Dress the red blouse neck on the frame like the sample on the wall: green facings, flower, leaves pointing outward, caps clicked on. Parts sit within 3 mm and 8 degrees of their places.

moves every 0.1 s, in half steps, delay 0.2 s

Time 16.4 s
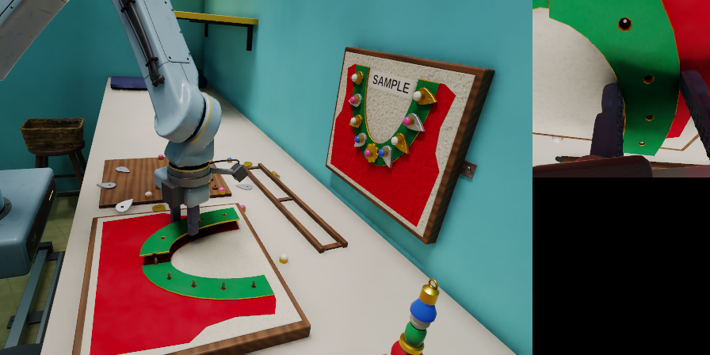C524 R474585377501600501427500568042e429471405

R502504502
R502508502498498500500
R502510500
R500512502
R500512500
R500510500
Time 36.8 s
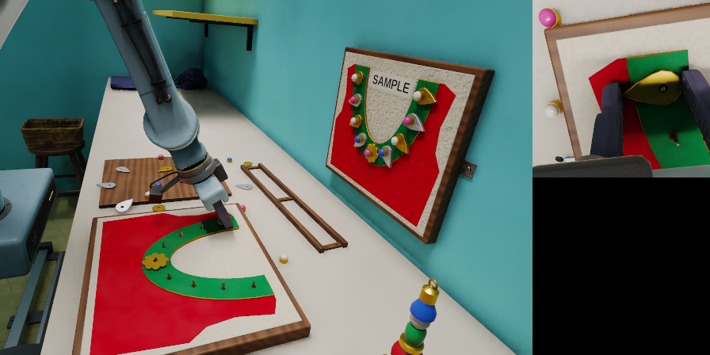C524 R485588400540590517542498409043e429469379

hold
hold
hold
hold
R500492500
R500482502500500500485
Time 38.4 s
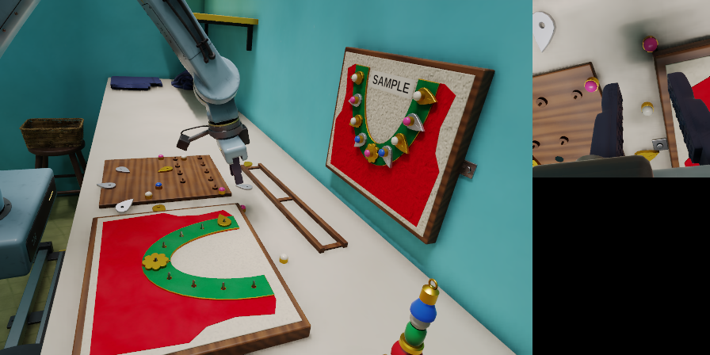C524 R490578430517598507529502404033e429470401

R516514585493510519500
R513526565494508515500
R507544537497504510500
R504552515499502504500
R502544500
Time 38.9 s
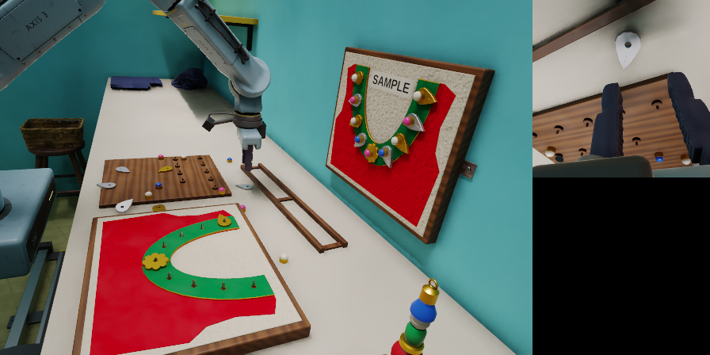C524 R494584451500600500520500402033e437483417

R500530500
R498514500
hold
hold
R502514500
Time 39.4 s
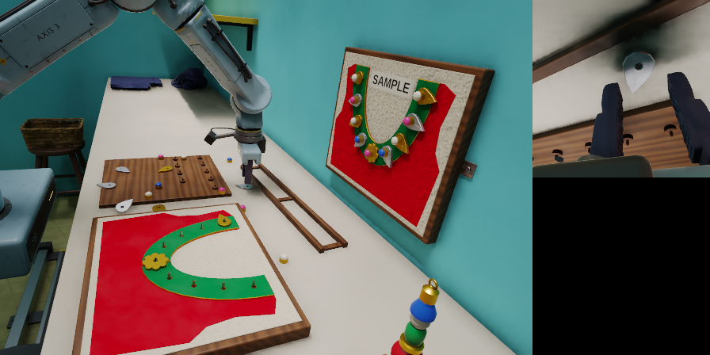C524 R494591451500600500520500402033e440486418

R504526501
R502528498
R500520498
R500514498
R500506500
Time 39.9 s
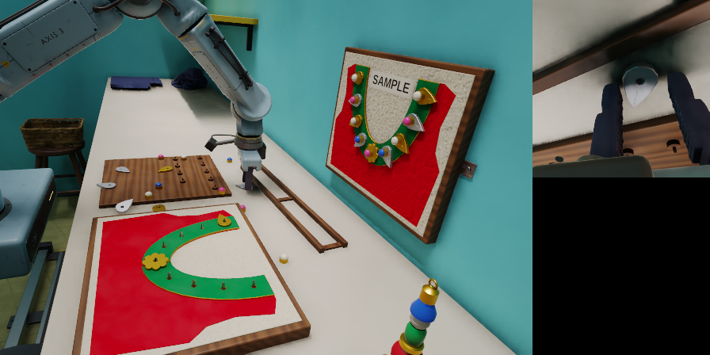C524 R494596451500600500520500402033e442489419

hold
R500500500500502500487
hold
R500500500500500500500
hold
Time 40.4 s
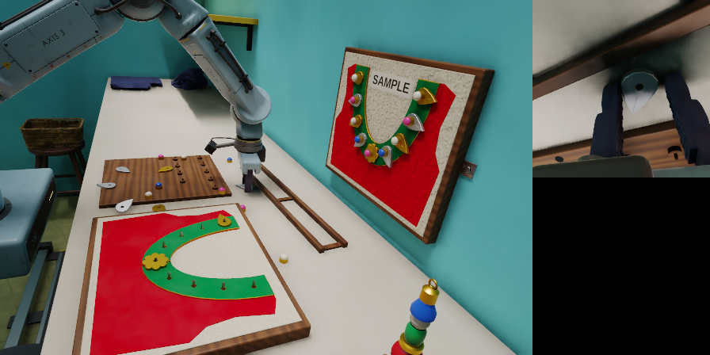C524 R494597450500600500519500402026e442490419

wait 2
R500492500500500500490
R500484500
R500468500
R499456496500502500500
R495454479500508500500
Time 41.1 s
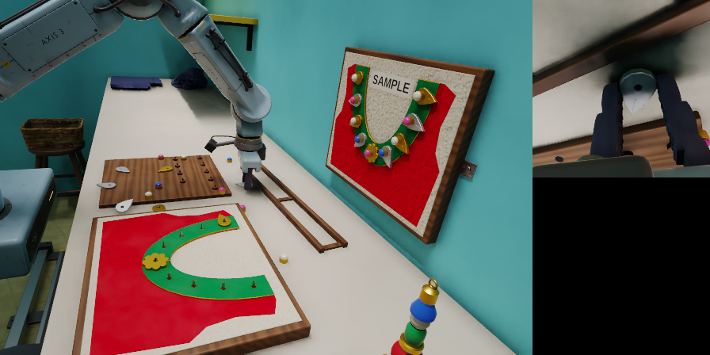C524 R494594450500600500519500402026e441488418

R488460460500514500500
R483476435500524500500
R478490416500532500500
R475498405500536502500
R474500401500536502500
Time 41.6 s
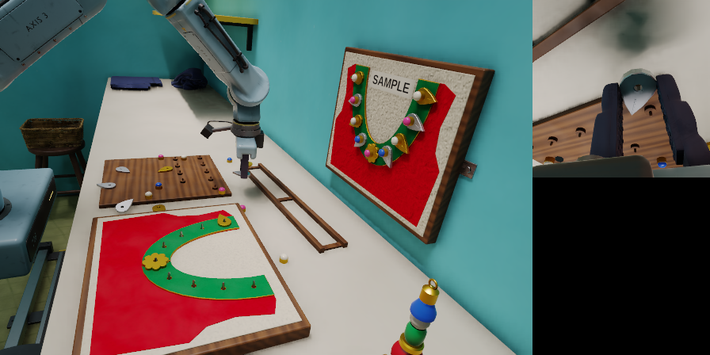C524 R492585440500600500505500400026e435478411

R472502399500538500500
R473502397500538500500
R472500399500538500500
R474500399498538500500
R475500407498536500500
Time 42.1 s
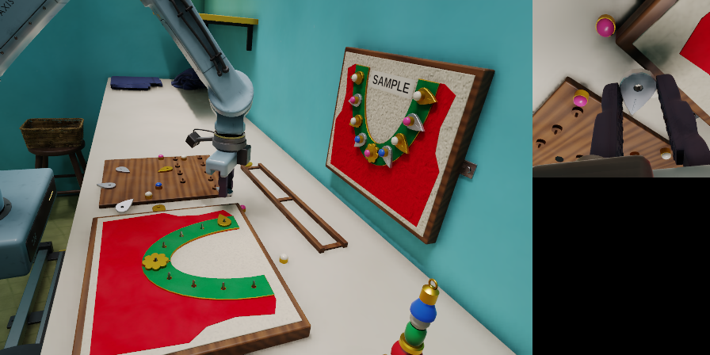C524 R484585413500600500470500405026e430471399

R478502414500532500500
R484502433500524500500
R490500460500516500500
R494500483
hold
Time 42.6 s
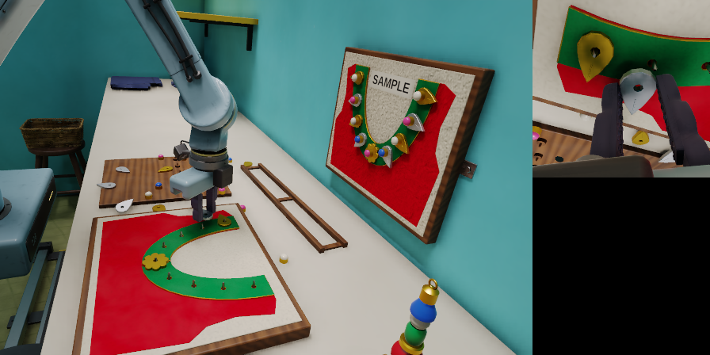C524 R479585391501600500445500417026e428468391

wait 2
R500500500
hold
R500504498
R502506498498502500500
R502508500
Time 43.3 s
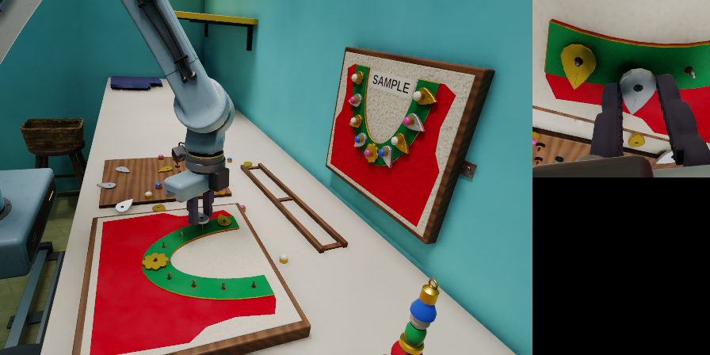C524 R478585389501600500443500418026e428468391

R500510500500500500500
R500512500
R500510500
R500508500
R500508500
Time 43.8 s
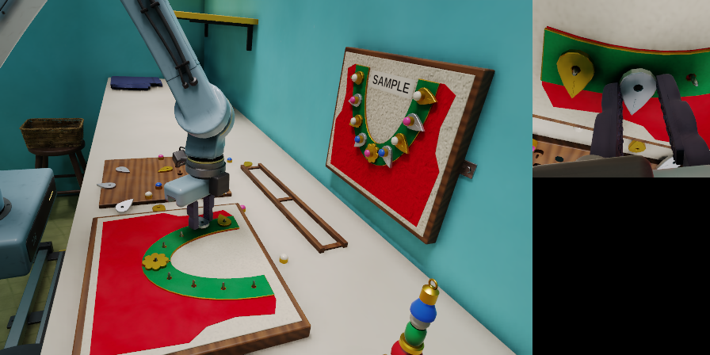C524 R479587389501600499443500418026e430469391

hold
hold
hold
R500500500500500500510
R500500500500500500505
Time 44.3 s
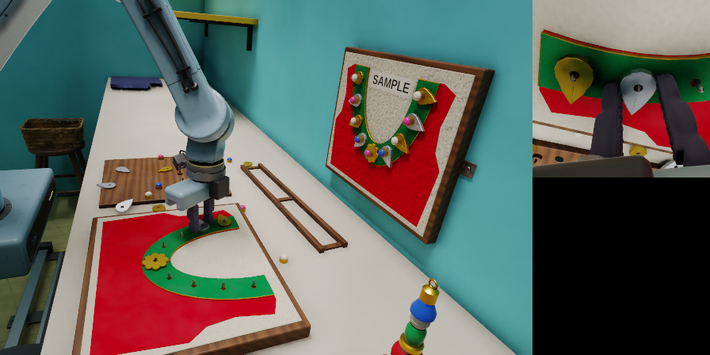C524 R479589389501600499443500418026e430470391

hold
hold
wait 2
R500494500
R500488502
R491480509500498500503
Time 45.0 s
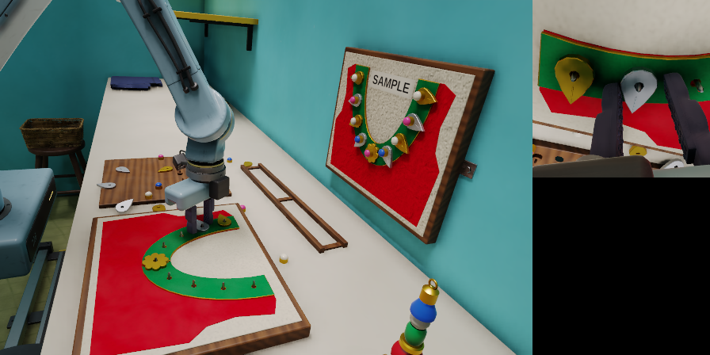C524 R479589389501600499443500418031e430470391

R481476519498498500500
R462480537498496500500
R445488555496492499500
R434498563496490499500
R427502568496490499500
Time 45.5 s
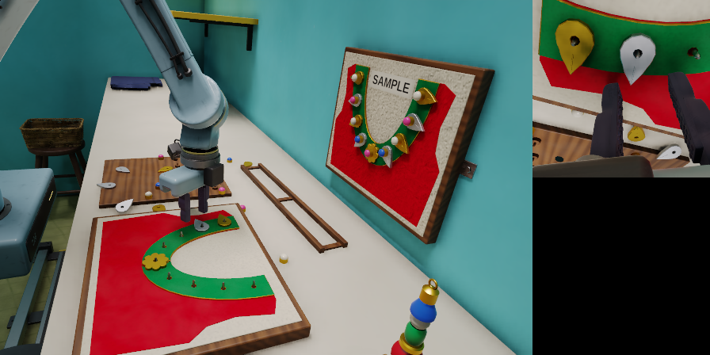C524 R473584395501600498445499417034e423465396

R430508564496492499500
R434510563496492499500
R450518549496494499500
R465524531498496500500
R482526515
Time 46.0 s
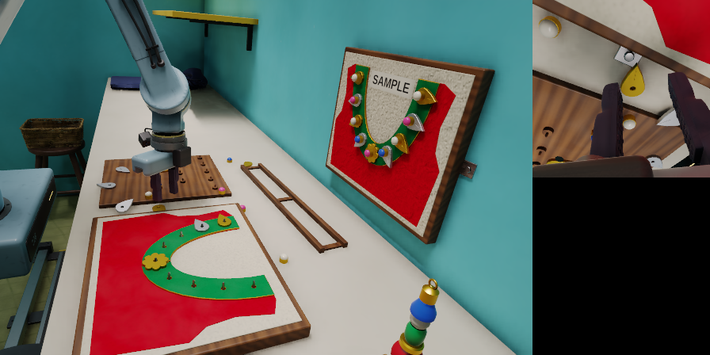C524 R455585413503600494452496412034e414462409

R493520503
R500512500
hold
hold
hold
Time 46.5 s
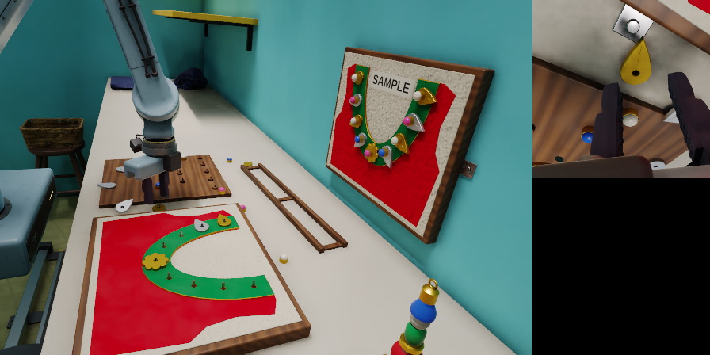C524 R451590415503600494453496412034e417464412

R502506500501500496500
R504514503501500494500
R502520502501500494500
R502522500
R500518498
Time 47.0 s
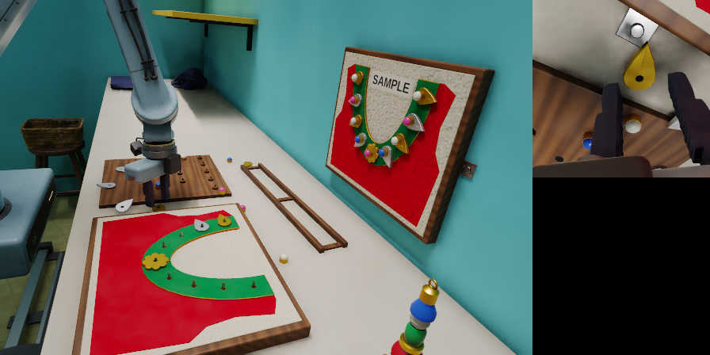C524 R452593416506600494453498412034e418465413

R500514498
hold
hold
R500500500500500500487
hold
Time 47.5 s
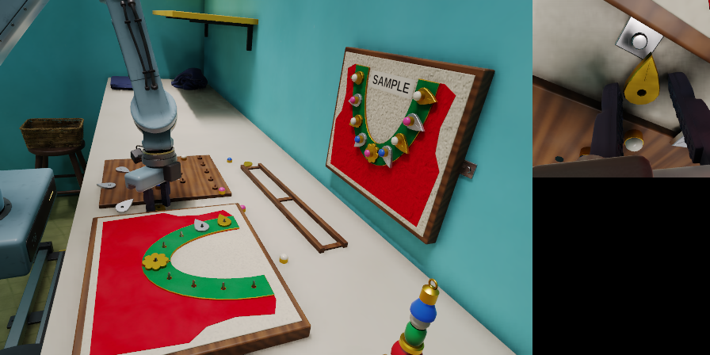C524 R452596415507600495453498412034e421467414

hold
hold
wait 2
R500494500500500500490
R500484500
R500468498
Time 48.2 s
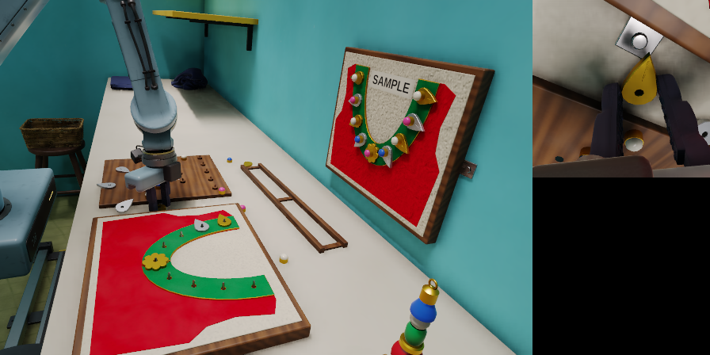C524 R452596415506600494453498412026e420467414

R501456494500502500500
R509456481500508500500
R518462462502514500500
R531476438502522500500
R540490419504528501500
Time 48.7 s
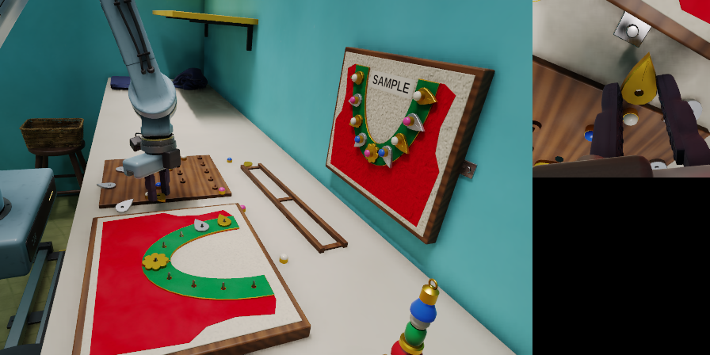C524 R453586413506600494449498414026e413461408

R544498409504534503500
R544500405504536501500e531510442
R544500407502534500500e530512444
R546500406502534500500
R544500407502534500500
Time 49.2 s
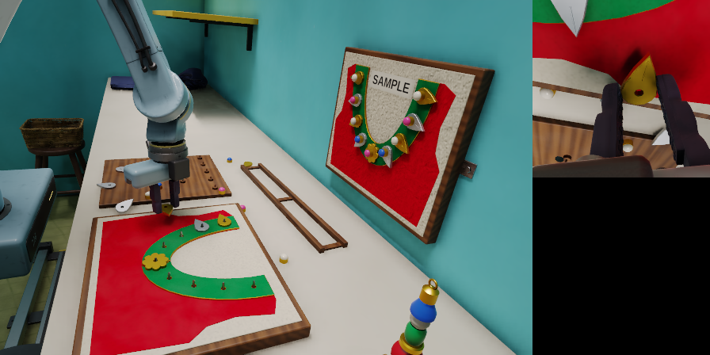C524 R464584390504600496427500432026e420462393

R544500409504534501500
R544500407504534503500
R546500406502534502500
R543500411502532500500
R538502423502530500500
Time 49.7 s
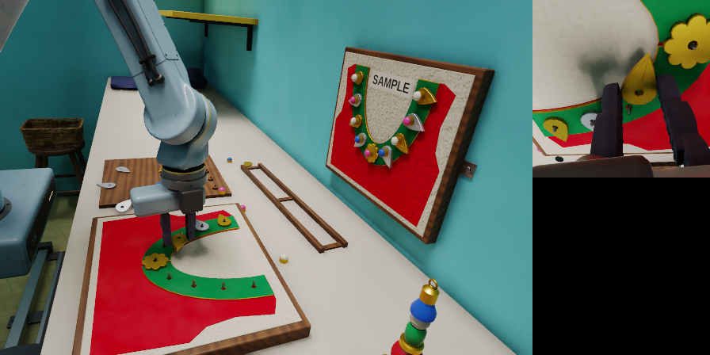C524 R476584365502600498409500458026e428468381

R526502445502520500500
R517502466500512500500
R507500483
R503500496500502500500
hold
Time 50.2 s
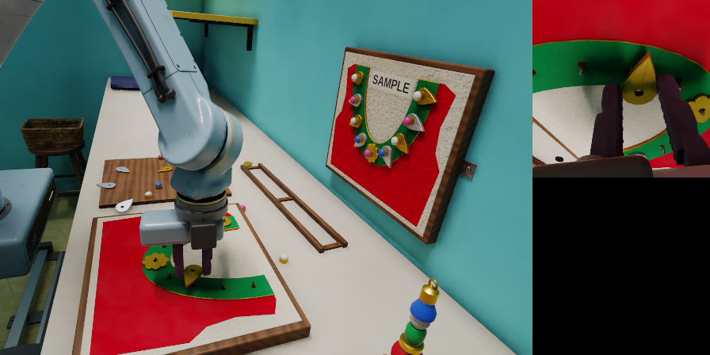C524 R484584349501600499403500477026e433473375

hold
R500500500
R498504500500500502500
R498506500
R500508500
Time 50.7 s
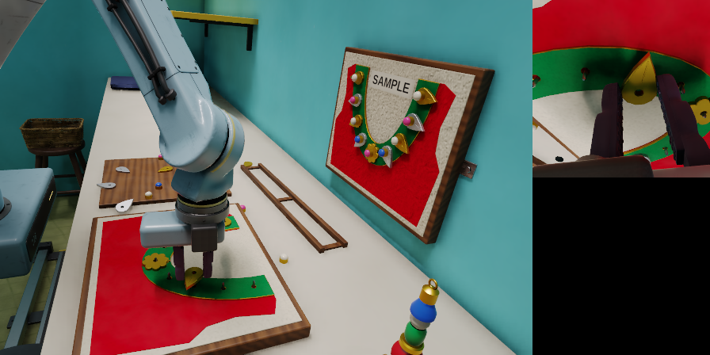C524 R484585349500600499403500478026e433473375

R500508500
R500510500
R500510500
R500510500
R500510500
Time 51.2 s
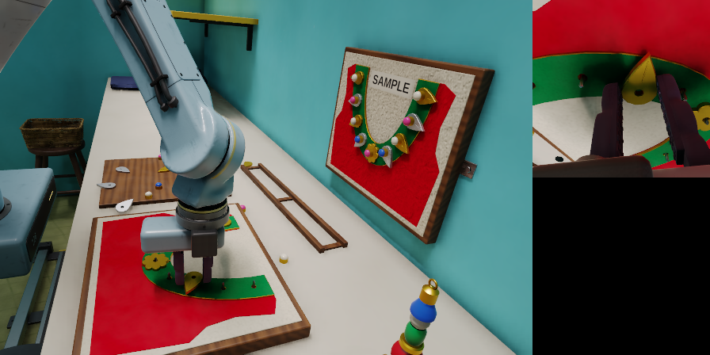C524 R484587349500600499403500478026e435474375

R500508500
R500506500
R500504500
hold
hold
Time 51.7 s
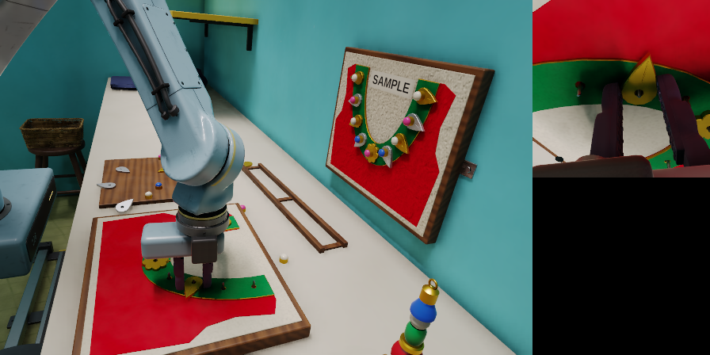C524 R484589349500600499403500478026e436475374

R500500500500500502510
R500500500500500502505
hold
hold
hold
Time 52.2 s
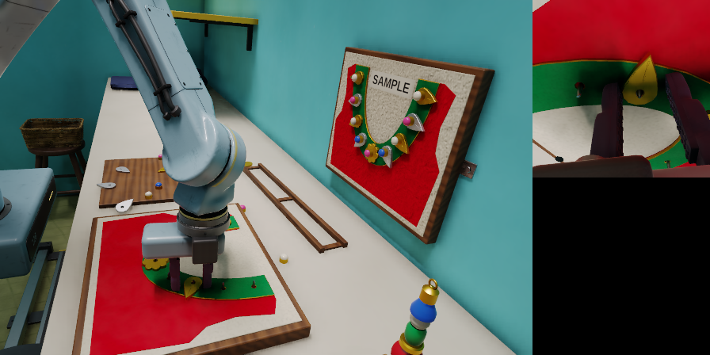C524 R484589349499600498403499478031e436476375

hold
R500494500
R500484502500500500503
R496472512500502498500
R492466527500504500500
R482474554500508500500
R472486579500510500500
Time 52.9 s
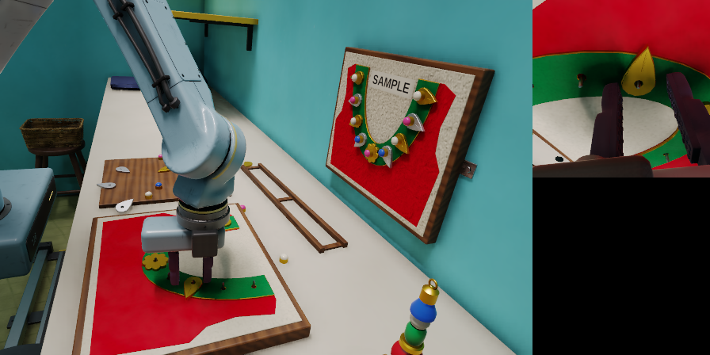C524 R483585350500600499402499479034e433472377

R466494594500512500500
R463498602500514500500
R463500602500514500500
R463500604502514500500
R465500604502514500500
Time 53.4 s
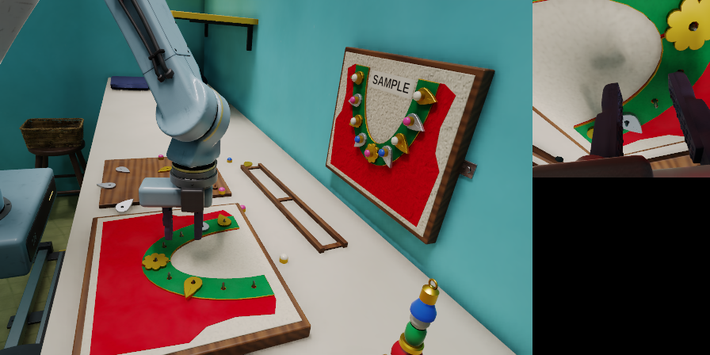C524 R475582373500600498401500490034e425466393

R465500602500514502500
R463500604500514500500
R463502604502514500500
R463500604502514500500
R465500604502514500500
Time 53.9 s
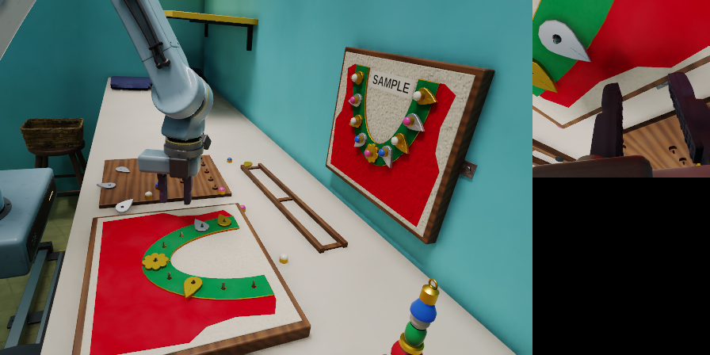C524 R465582402500600499400500503034e417463409

R463500604502514500500e466500552
R463500604500514502500e466502552
R463500602500514502500e466504554
R463500604502514500500
R465500604502514500500
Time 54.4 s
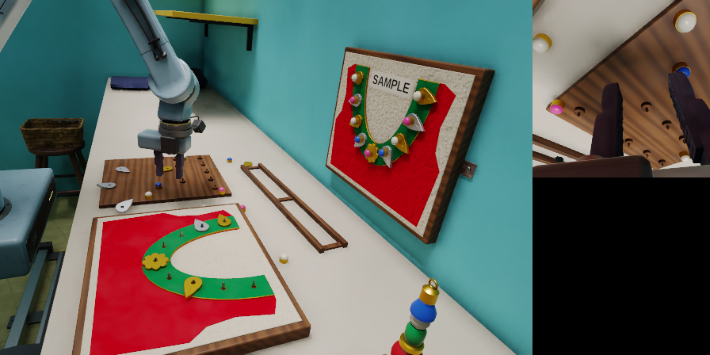C524 R455582430499600499401500516034e407463425

R465502600500512500500
R469510584500510500500
R477516563502508500500
R489520537502506500500
R496518516
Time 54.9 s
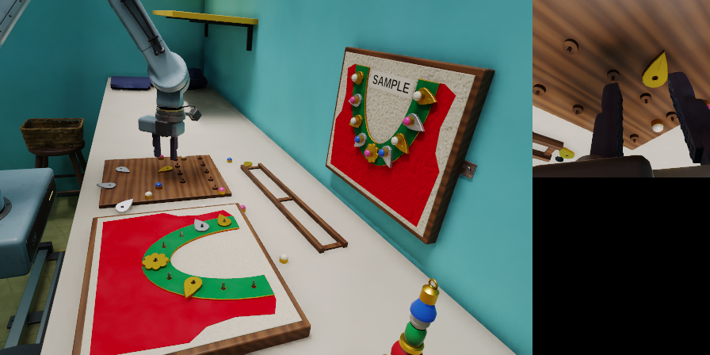C524 R446583455500600499404500528034e399467438

R497512504
R500504500
hold
hold
R504510501
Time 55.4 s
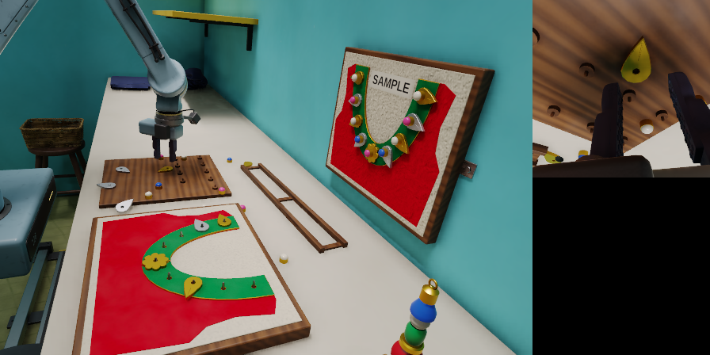C524 R445586459500600500404500529034e400468440

R504520501
R504528503
R500528500
R500522500500498500500
R498516500
hold
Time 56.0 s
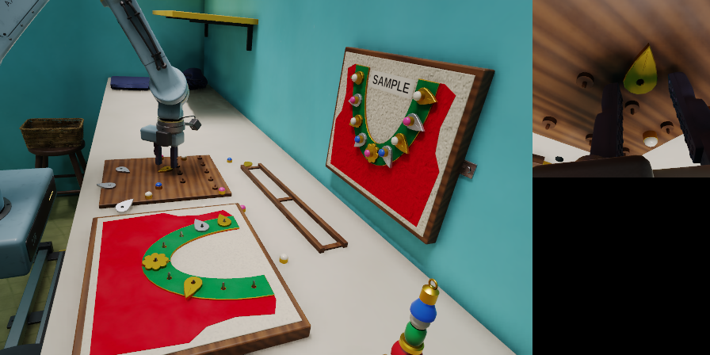C524 R445592459500600500404500529034e404472443

hold
hold
R500500500500500500487
hold
hold
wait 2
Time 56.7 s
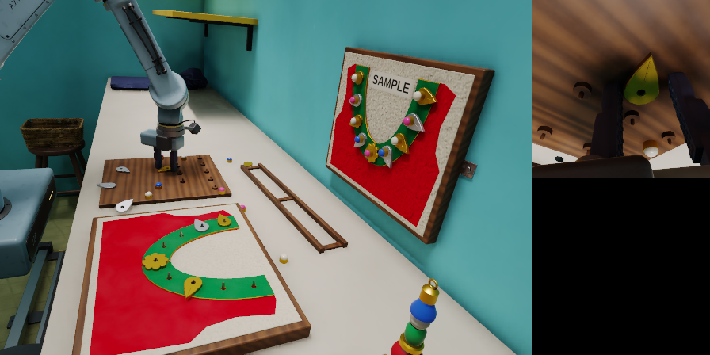C524 R445594459500600500404500528034e404473443

hold
hold
hold
R500500500500500500490
hold
hold
